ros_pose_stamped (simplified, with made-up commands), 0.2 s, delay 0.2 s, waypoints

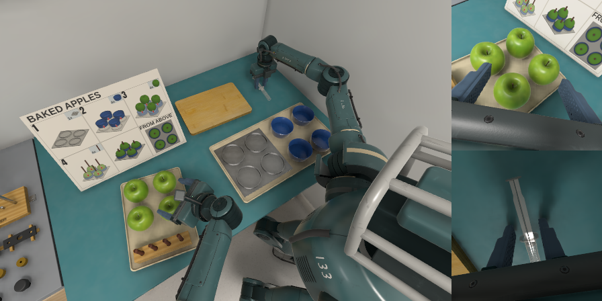R 374 -690 18, -1 0 -100, -75 -66 1, 34. L 510 -17 151, 81 -15 -57, -18 -98 0, 96. Base. Camera 314 144 774, 13 -49 -86, -96 -29 2
right_pose: {position: {x: 0.3743, y: -0.6897, z: 0.0179}, orientation: {x: 0.911, y: -0.413, z: -0.003, w: 0.003}}
right_gripper: {position: 0.0339}
left_pose: {position: {x: 0.5098, y: -0.0166, z: 0.1506}, orientation: {x: 0.882, y: -0.080, z: 0.463, w: 0.041}}
left_gripper: {position: 0.0960}
base: {forward: 0.0000, left: 0.0000, turn_left: 0.000}

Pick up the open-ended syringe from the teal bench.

right_pose: {position: {x: 0.3743, y: -0.6897, z: 0.0099}, orientation: {x: 0.910, y: -0.414, z: -0.003, w: 0.003}}
left_pose: {position: {x: 0.5097, y: -0.0172, z: 0.1500}, orientation: {x: 0.885, y: -0.081, z: 0.457, w: 0.041}}
base: {forward: 0.0000, left: 0.0001, turn_left: 0.000}
